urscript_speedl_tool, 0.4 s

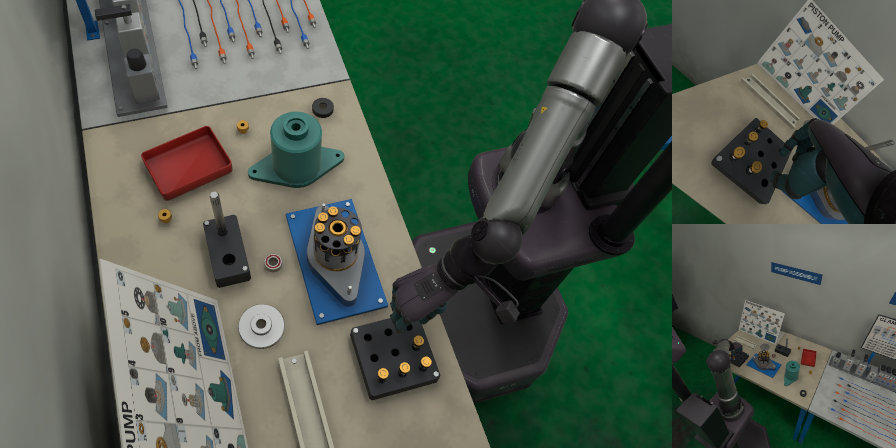R 180 1060 397, -1 100 0, -91 0 -41, 14, tips 15 26 124, 15 67 126, 6 44 74, -10 40 66, -22 39 60. Base. Camera 2022, 4 87 49, 100 -4 0

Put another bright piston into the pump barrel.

speedl(in_tool([0.021, -0.009, 0.038, 0.00, 0.00, 0.00]), a=5)
rq_move(218)
set_thumb([0.000, 0.000, 0.000])
set_index([0.000, 0.000, 0.000])
set_middle([0.000, 0.000, 0.000])
set_ring([0.000, 0.000, 0.000])
set_little([0.000, 0.000, 0.000])
set_base([0.000, 0.000, 0.000])
